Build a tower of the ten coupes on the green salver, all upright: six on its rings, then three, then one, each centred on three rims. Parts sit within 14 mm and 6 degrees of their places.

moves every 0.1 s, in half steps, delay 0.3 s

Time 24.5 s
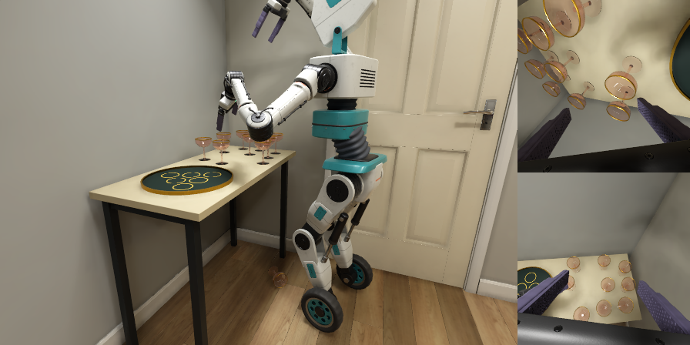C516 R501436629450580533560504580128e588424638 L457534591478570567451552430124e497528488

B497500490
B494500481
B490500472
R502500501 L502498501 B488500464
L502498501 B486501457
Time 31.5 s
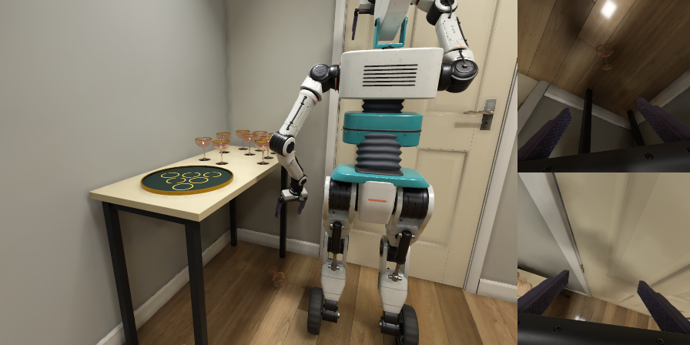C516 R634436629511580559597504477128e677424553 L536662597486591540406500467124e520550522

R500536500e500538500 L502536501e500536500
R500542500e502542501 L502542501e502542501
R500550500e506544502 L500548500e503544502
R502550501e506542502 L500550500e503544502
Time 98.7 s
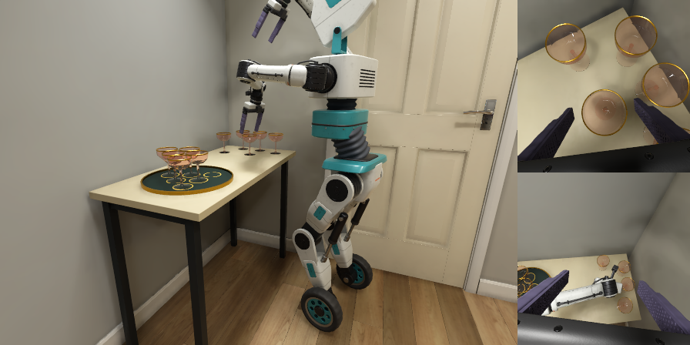C516 R501436630451580533560504580128e588424639 L482556656478595521569500572112e484479569

L501554498503500499500
L500554500
L498536499
L500518500
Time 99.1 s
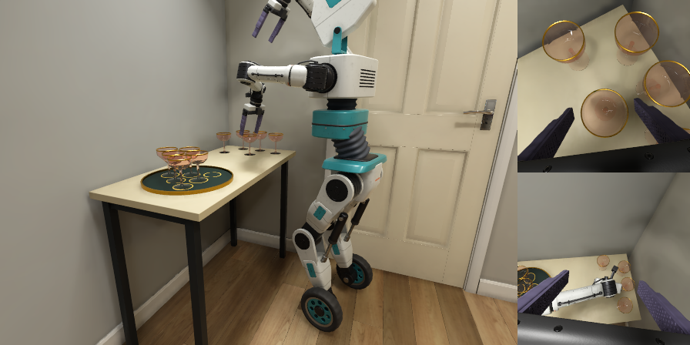C516 R501436630451580533560504580128e588424639 L482562655478595521569500572112e484482569

hold
hold
hold
L500500500500500500472
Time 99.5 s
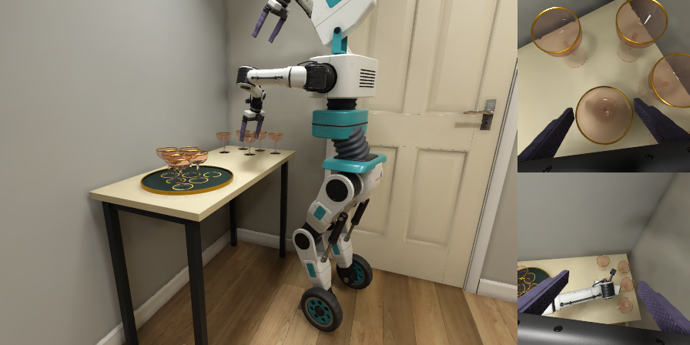C516 R501436630451580533560504580128e588424639 L482567655478595522569499572112e484485569

hold
hold
hold
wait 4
L499486497500498500494
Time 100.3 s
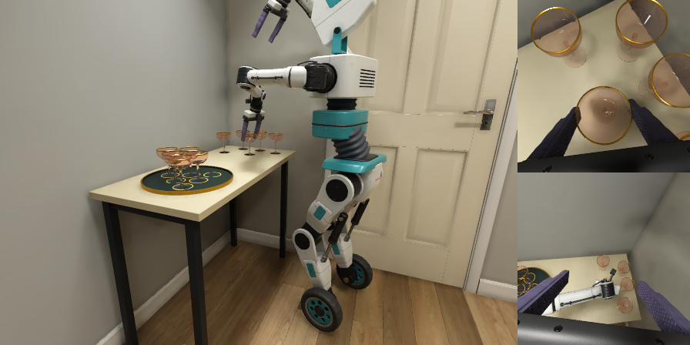C516 R501436630451580533560504580128e588424639 L482567655478595522569499572090e484485569

L496462491e495476490
L489446469500494500500e487460473
L479444437500486500500
L471456415500480500500
L467468403498476499500
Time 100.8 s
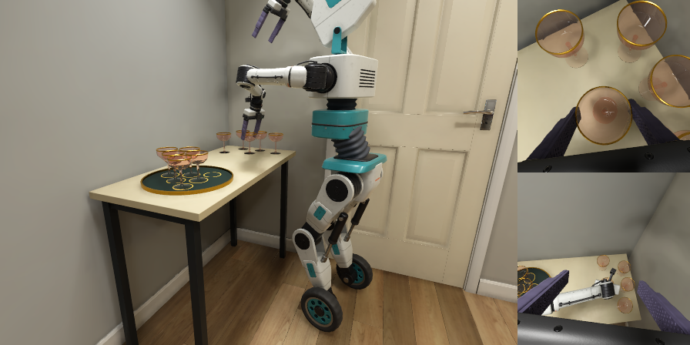C516 R501436630451580533560504580128e588424639 L481564655478595522569499573090e483482568

L465478399498472499500
L465486399498468499500e482480420
L466490398500466500500
L464494396499466502500
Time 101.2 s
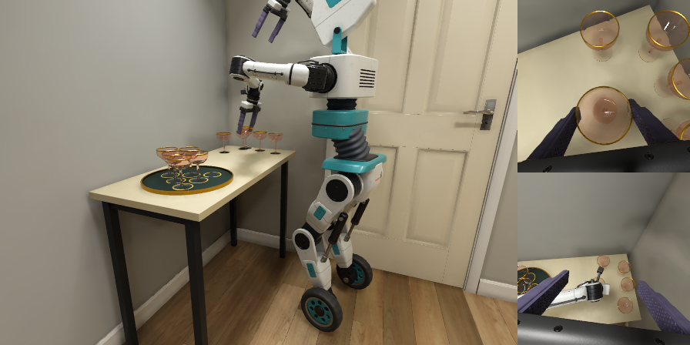C516 R501436630451580533560504580128e588424639 L475554638475595519558499582090e477475553

L464496396497466501500
L466496398498464499500
L466498398498462499500e503500421
L466500398498464499500e508500424
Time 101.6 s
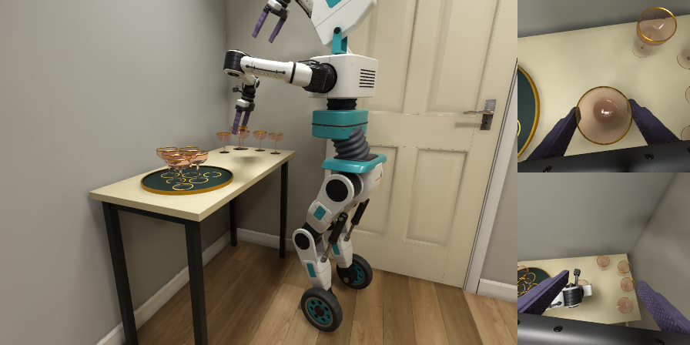C516 R501436630451580533560504580128e588424639 L467551612470595511533499594090e473473530

L467498399500464500500
L467500399499464502500
L466500398497466501500
L466500398498466499500
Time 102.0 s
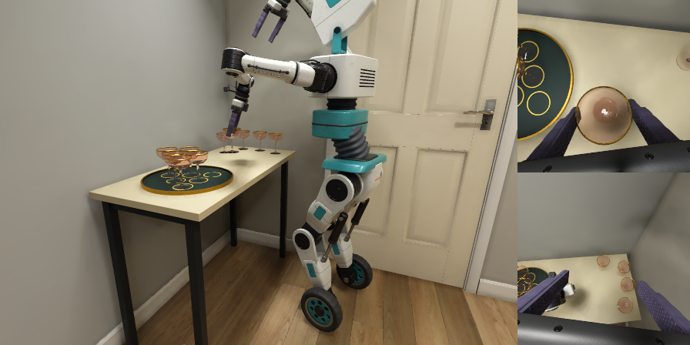C516 R501436630451580533560504580128e588424639 L459551590469595503506499600090e475474512

L468500397500468500500
L467500399500472500500
L467500403500474500500
L470502410497478501500
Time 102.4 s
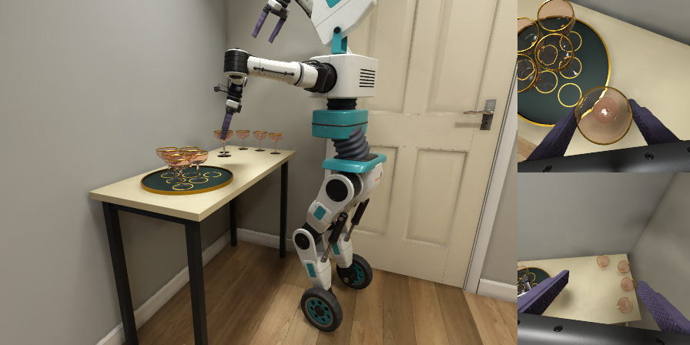C516 R501436630451580533560504580128e588424639 L452551570469595495482499598090e478477499

L477508431497484501500
L487516461
L496516483499496502500
L500508496
